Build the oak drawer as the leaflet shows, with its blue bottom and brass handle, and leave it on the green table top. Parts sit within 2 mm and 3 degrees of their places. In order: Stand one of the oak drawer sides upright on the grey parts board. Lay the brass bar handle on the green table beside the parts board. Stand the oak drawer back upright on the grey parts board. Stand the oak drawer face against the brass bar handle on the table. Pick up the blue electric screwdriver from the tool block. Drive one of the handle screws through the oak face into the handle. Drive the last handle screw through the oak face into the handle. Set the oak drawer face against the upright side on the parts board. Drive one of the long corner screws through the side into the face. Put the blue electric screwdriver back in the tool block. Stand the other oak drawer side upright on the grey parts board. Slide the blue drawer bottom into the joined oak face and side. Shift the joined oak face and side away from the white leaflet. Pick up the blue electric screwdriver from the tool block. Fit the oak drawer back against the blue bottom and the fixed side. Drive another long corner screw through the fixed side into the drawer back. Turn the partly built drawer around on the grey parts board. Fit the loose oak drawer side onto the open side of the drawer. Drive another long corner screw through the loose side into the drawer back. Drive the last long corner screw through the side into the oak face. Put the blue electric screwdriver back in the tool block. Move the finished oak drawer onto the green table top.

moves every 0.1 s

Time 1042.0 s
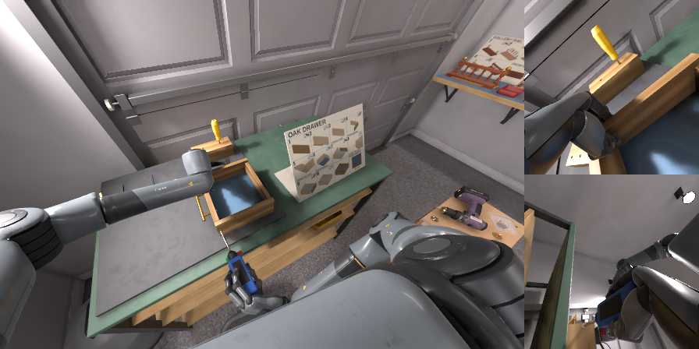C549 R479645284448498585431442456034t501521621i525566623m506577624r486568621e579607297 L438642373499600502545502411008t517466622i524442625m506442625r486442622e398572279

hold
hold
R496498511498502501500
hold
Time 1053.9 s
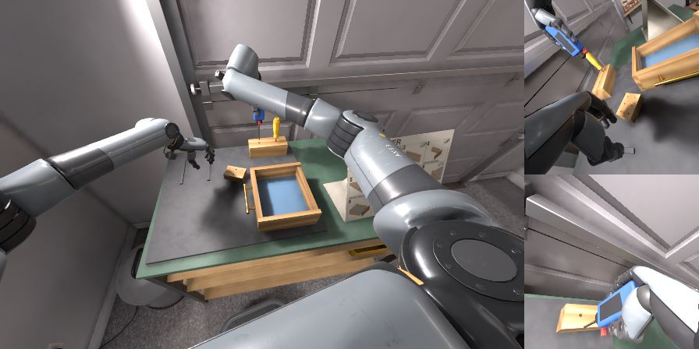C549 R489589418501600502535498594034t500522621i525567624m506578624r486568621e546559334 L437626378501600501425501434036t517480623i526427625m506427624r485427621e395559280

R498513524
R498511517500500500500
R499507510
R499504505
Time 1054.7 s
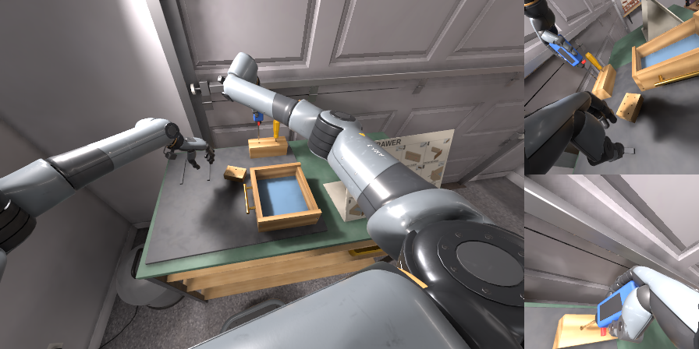C549 R489596429501600502535498593034t500522621i525567624m506578624r486568621e536559333 L437626378501600501425501434036t517480623i526427625m506427624r485427621e395559280

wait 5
R501500500
R501502500
R502504500500500501500
R503505500
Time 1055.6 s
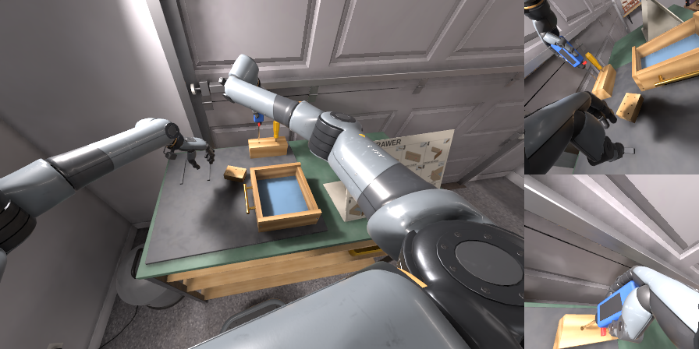C549 R489598429500600502536498593034t500522621i525567624m506578624r486568621e536560333 L437626378501600501425501434036t517480623i526427625m506427624r485427621e395559280

R504504500500500501500
R502503499
hold
hold
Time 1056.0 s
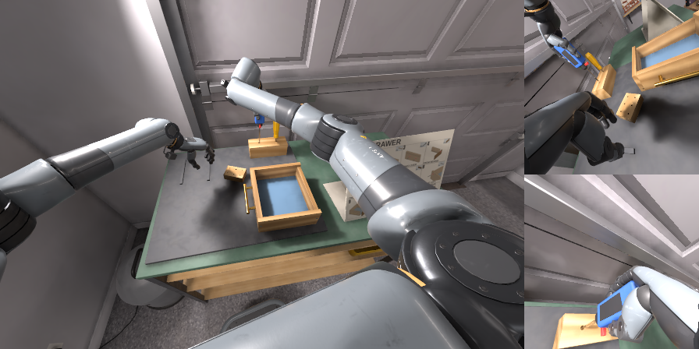C549 R490600429500600502535499593034t500522621i525567624m506578624r486568621e538561333 L437626378501600501425501434036t517480623i526427625m506427624r485427621e395559280

hold
R500499499
R500502499
R500504499
R500505499
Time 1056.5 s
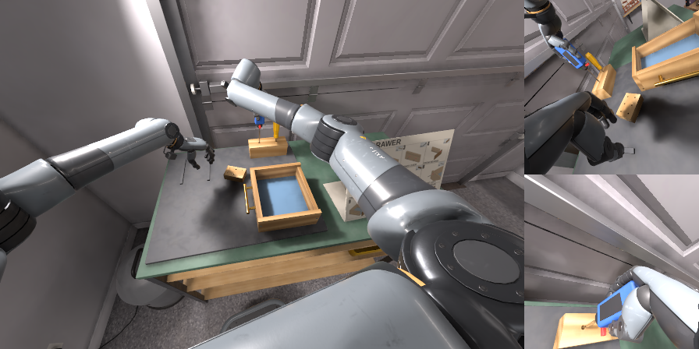C549 R490601429500600502535499593034t500522621i525567624m506578624r486568621e538562333 L437626378501600501425501434036t517480623i526427625m506427624r485427621e395559280

R500504500
R500504500
R500504499
R501505499
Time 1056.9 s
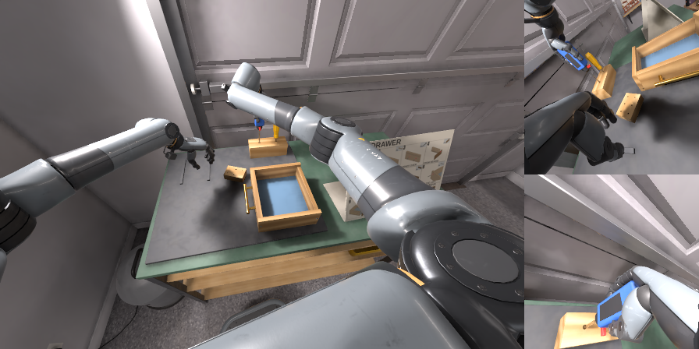C549 R490603429500600501535499594034t500522621i525567624m506578624r486568621e537563333 L437626378501600501425501434036t517480623i526427625m506427624r485427621e395559280

R501503499
hold
Rt516544483i498476490m500484495
hold
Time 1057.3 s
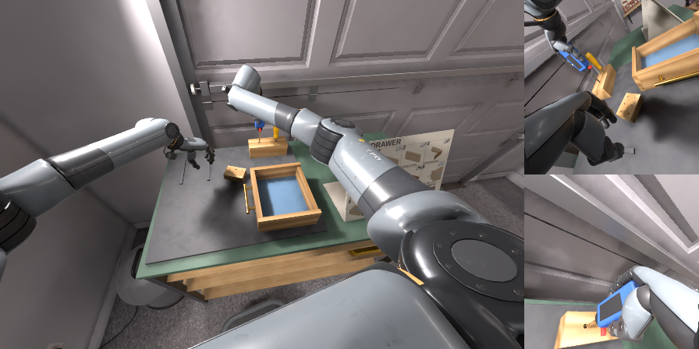C549 R490605429500600501535499593034t500522621i525567624m506578624r486568621e538563333 L437626378501600501425501434036t517480623i526427625m506427624r485427621e395559280

hold
Rr501496499
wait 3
R500502499
R500507499
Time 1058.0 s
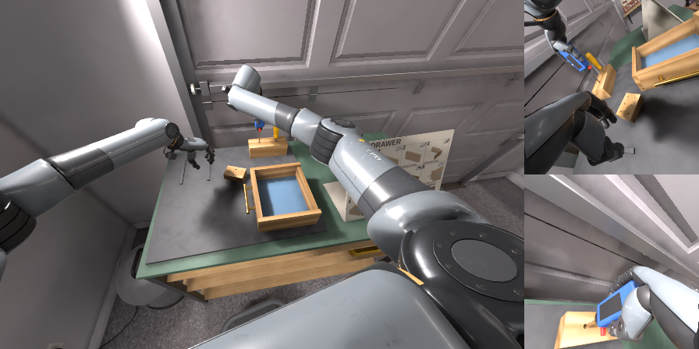C549 R490605429500600502535499593034t501522621i525567624m506577624r486568621e538564333 L437626378501600501425501434036t517480623i526427625m506427624r485427621e395559280

R501514499
R501517500
R500516500
R500511499
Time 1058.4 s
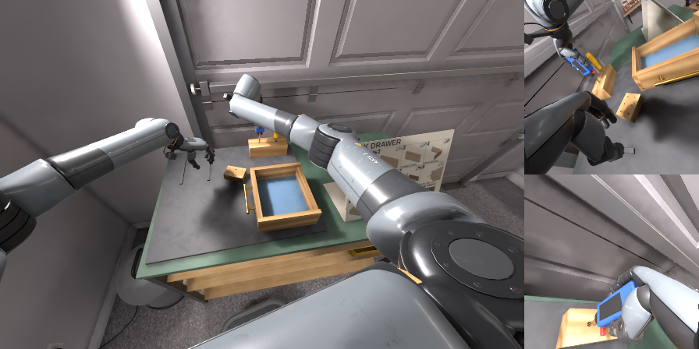C549 R490612429500600501536499593034t501521621i525567624m506577624r486568621e537566332 L437626378501600501425501434036t517480623i526427625m506427624r485427621e395559280

R500505499501499500500
hold
hold
Rt514545483
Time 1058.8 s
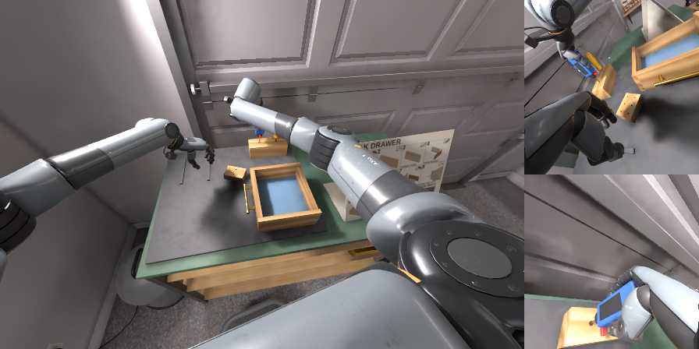C549 R490614429499600502535498594034t501521621i525567624m506577624r486568621e537567332 L437626378501600501425501434036t517480623i526427625m506427624r485427621e395559280

R500501500e501497501
R500503500
R500504499
R500504499
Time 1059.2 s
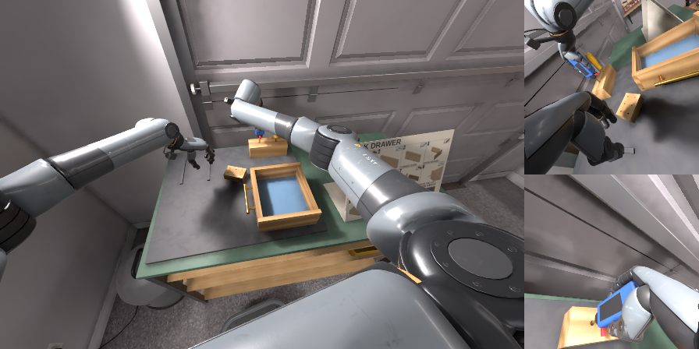C549 R490615429499600502535498594034t500521621i525566624m506577624r486568621e538567332 L437626378501600501425501434036t517480623i526427625m506427624r485427621e395559280

R500505500
R500505500
R500504499
R501504499
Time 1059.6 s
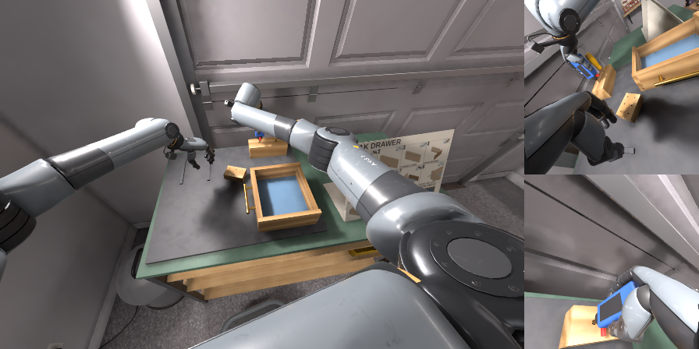C549 R490617429499600502535498594034t500521621i525566624m506577624r486568621e537568332 L437626378501600501425501434036t517480623i526427625m506427624r485427621e395559280

R500499500
R501499500
hold
R501499500
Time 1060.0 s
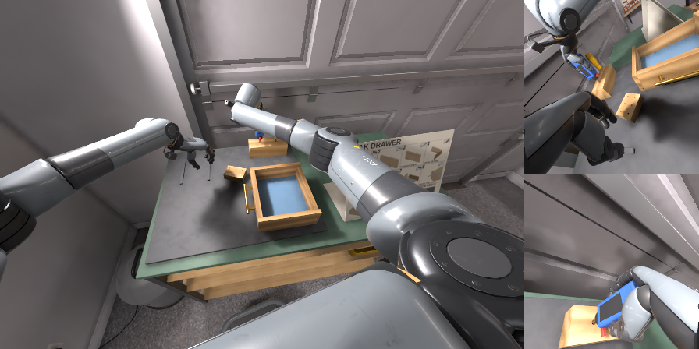C549 R490617429500600502535498594034t500521621i525566624m506577624r486568621e537568332 L437626378501600501425501434036t517480623i526427625m506427624r485427621e395559280

hold
hold
hold
hold
hold
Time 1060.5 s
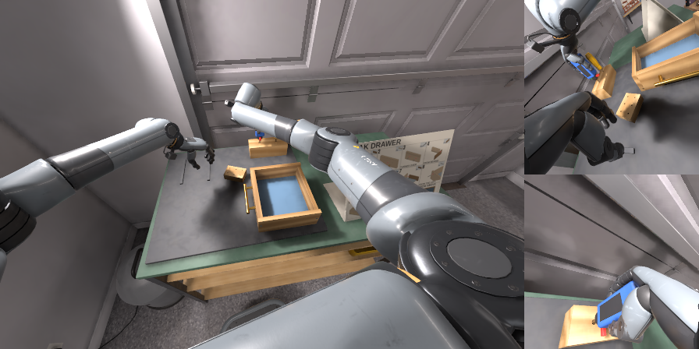C549 R490617429499600502535498594034t500521621i525566624m506577624r486568621e537568332 L437626378501600501425501434036t517480623i526427625m506427624r485427621e395559280

hold
hold
hold
R501500500t508524495i499488496m500492498r500498499
